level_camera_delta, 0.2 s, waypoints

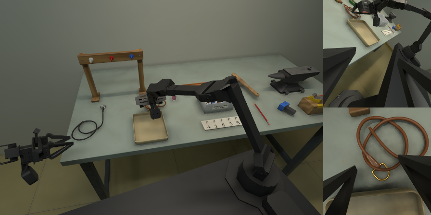R -65 649 736, -11 86 50, 96 -3 26, 66. L -329 517 384, 83 29 48, 56 -44 -70, 66. Camera 693, 0 68 74, 100 0 0

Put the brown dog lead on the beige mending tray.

R493510517500505501500 L500500500500500500500
